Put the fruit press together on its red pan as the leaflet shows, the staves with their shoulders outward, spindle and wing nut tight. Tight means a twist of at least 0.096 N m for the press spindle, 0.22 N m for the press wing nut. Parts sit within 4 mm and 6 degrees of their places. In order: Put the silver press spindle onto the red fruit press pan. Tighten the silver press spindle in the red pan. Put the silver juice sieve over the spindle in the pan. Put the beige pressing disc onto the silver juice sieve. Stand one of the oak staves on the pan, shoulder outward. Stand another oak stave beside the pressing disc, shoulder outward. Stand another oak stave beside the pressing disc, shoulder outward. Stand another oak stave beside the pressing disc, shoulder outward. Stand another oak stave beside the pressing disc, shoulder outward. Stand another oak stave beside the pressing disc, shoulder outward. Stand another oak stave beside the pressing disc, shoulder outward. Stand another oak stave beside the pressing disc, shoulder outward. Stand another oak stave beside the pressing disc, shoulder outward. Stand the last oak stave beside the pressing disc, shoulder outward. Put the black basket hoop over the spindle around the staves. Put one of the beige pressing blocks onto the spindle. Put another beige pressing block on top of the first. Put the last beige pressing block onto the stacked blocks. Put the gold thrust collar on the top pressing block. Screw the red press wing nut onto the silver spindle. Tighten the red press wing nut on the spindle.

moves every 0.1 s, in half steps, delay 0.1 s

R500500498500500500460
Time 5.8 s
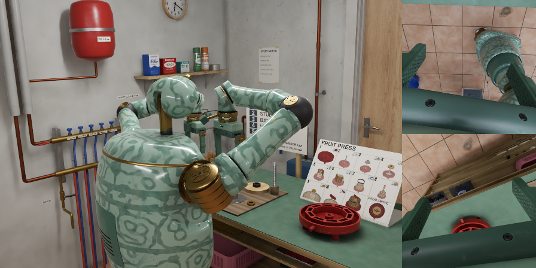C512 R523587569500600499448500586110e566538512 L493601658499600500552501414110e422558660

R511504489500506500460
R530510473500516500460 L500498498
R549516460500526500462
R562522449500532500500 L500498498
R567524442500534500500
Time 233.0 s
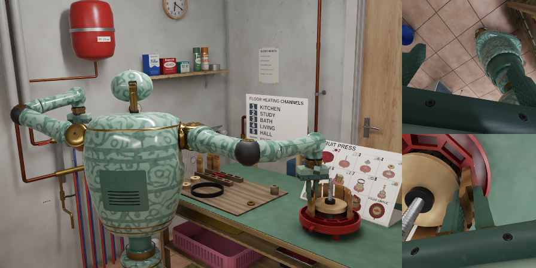C512 R604639605498600500401498488013e540582573 L347601729499600500599501490110e302558675

hold
hold
hold
R500492500
R500476498
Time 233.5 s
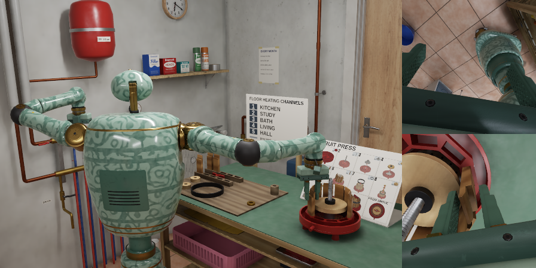C512 R604639605498600500401498488028e540582573 L347601729499600500599501490110e302558675

R498458502
R495442510502498500500
R486442529502496500500
R469462561500494500500
R457484588500490500500e511506507
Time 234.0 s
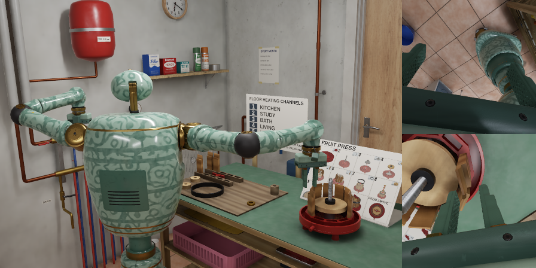C512 R602627609499600501401499486028e540575573 L347601729499600500599501490110e302558675

R452498598500488500500
R452504598500488500500
R450506599500488502500
R450506601502490502500
R450506601502490500500e539520539
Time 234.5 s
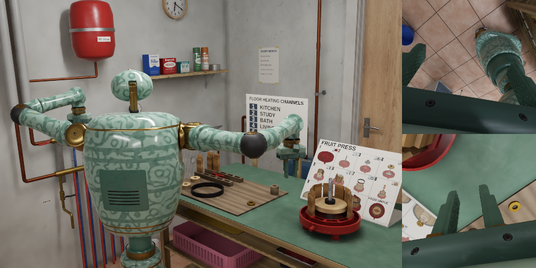C512 R588627636499600500403499475028e545576577 L347601729499600500599501490110e302558675

R450506601502490500500e542520545
R450506601500490500500e547514554
R450506599500490502500e547510562
R452506598502490502500e546510570
R450506601502490500500e545506577
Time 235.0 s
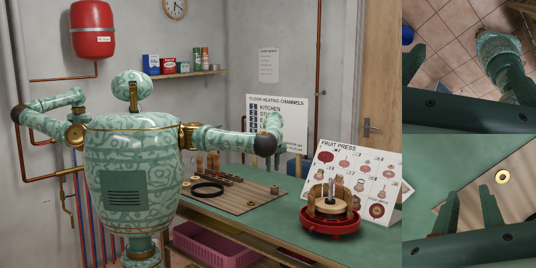C512 R574628663499600500406499466028e557580592 L347601729499600500599501490110e302558675

R452504598502490500500e541504585
R452504598502488500500e538504591
R452504596500490500500
R450506597500490500500
R450506599502490500500
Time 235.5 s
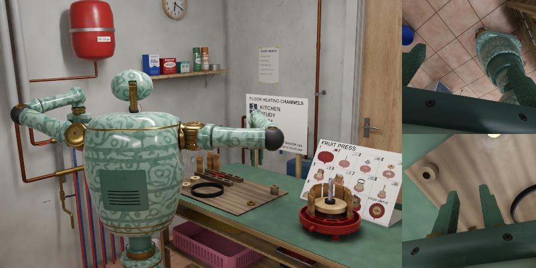C512 R561630691499600499410499457028e568580617 L347601729499600500599501490110e302558675

R452506598502490500500
R450506599502490500500
R450504599502490500500
R450504599502490500500
R452506596502490500500
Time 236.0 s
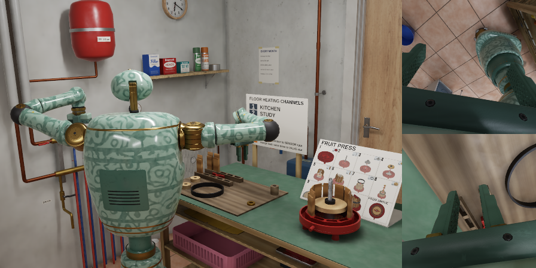C512 R547632718500600499414500448028e570579647 L347601729499600500599501490110e302558675

R452506598502490500500
R452504598502490500500
R450504599502490500500
R452506596502490500500e445494591
R452506598502490500500
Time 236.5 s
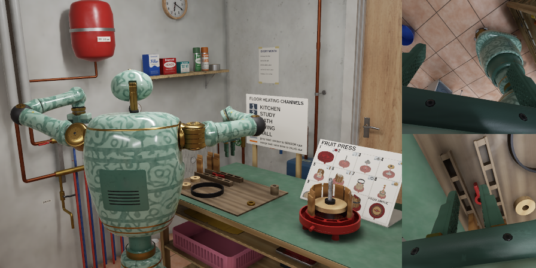C512 R533633745500600499420499440028e560579675 L347601730499600500599501490110e302558675

R454504596502490500500
R452506596502490500500
R455506590502490500500
R466504573504492500500
R478502550504494498500
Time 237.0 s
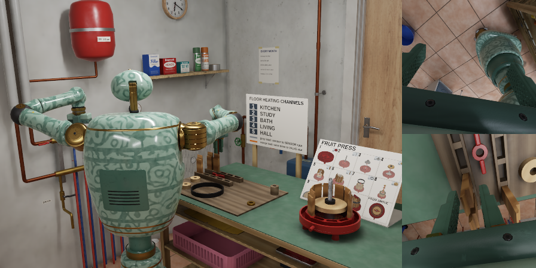C512 R520635771499600499426499433028e538578699 L347601730499600500599501490110e302558675

R492500523
R501498506502500500500
hold
hold
R502522500
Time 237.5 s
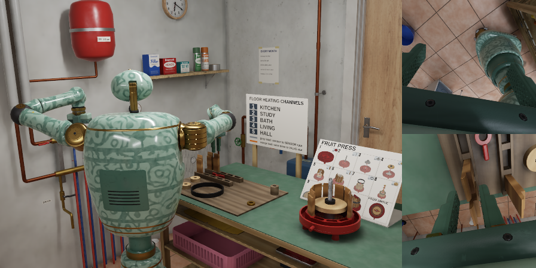C512 R518635776500600500427500432028e530579704 L347601730499600500599501490110e302558675

R504544502
R504552502
R502548500
R498528500
hold
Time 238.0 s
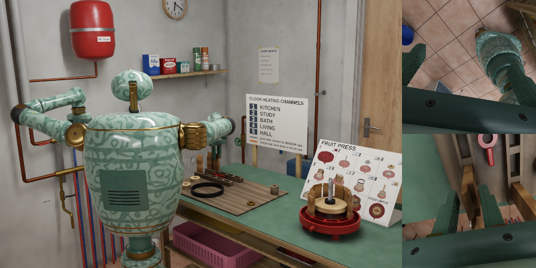C512 R519647776500600500427500432028e529584705 L347601730499600499599501490110e302558675

hold
R502498498500500500472
hold
hold
hold
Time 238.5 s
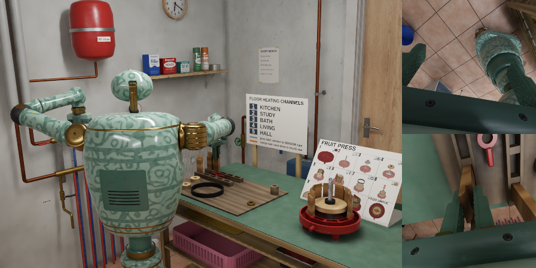C512 R518647776500600500427500432013e529585705 L347601730499600500599501490110e302558675

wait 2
R502494500
R502466500
R502434500
R500420500
R500418500
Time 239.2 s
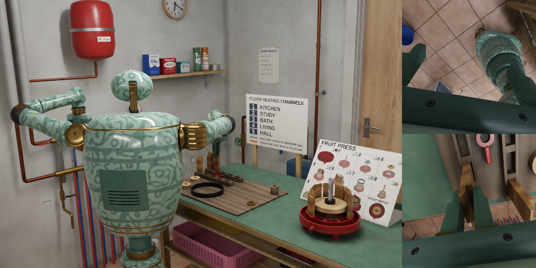C512 R519640776499600500427499432013e529581704 L347601730499600499599501490110e302558675

R500418500
R498426498
R498456498
R500486498
hold
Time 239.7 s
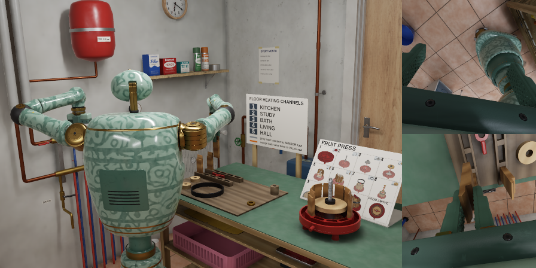C512 R519621776500600500427500432013e528570704 L347601729499600500599501490110e302558675

hold
hold
R508480479
R520464456
R534466429
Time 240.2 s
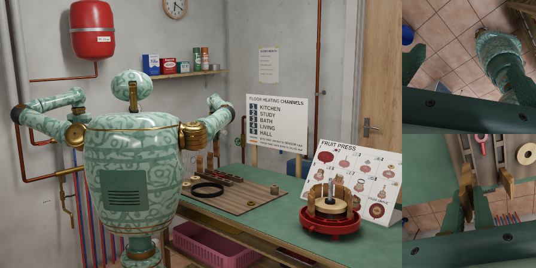C512 R519619775500600500427500432013e531569703 L347601730499600499599501490110e302558675

R545478410
R548484404
R548488402
R548490402
R548492400
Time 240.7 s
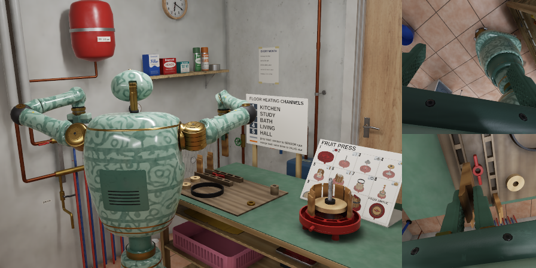C512 R531613751500600501427501432013e553567683 L347601730499600499599501490110e302558675

R548490402
R548490402
R548490402
R550492399
R550492399
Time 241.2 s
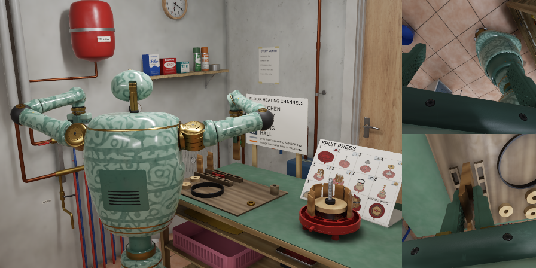C512 R544611725500600501427501432013e567570657 L347601730499600499599501490110e302558675

R548492402
R548492402
R548490402
R546492402
R548492400498500500500
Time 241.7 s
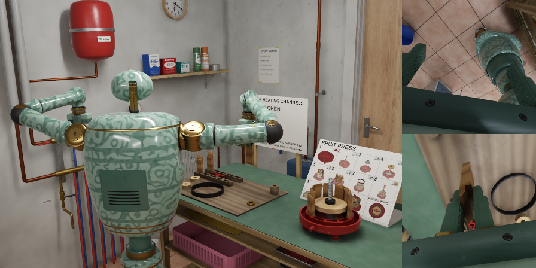C512 R557609698500600501427501432013e571579631 L347601729499600499599501490110e302558675

R548492402e482510409 Le500502500
R548492402e474490404 Le500500500
R548490400498500500500e466478405
R550490399498500500500e458466403
R550492401e452460412
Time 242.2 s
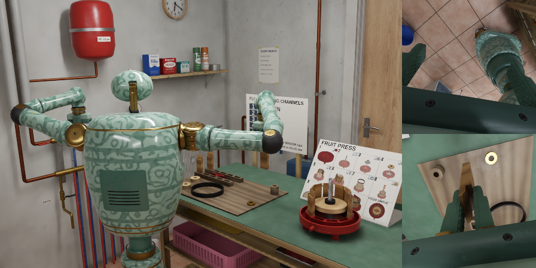C512 R571607670499600501427500432013e564581604 L347601730499600500599501490110e302558675

R550490401e449458422
R548490402e450468434
R548490402e453480444
R546492402
R548492402
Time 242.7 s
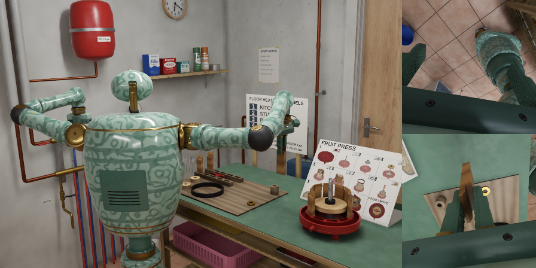C512 R584604644499600500427499432013e551572584 L347601729499600500599501490110e302558675

R548492402
R548492402
R548492404e477484484
R546492404e487492491
R548498402e494492497
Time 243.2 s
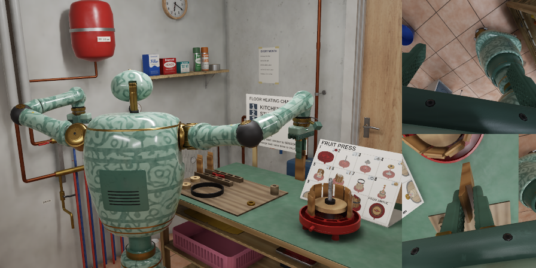C512 R598602617499600501427500432013e542566576 L347601729499600500599501490110e302558675

R546504408e500492502
R534516429
R522526452
R512518477
R503506494498500500500
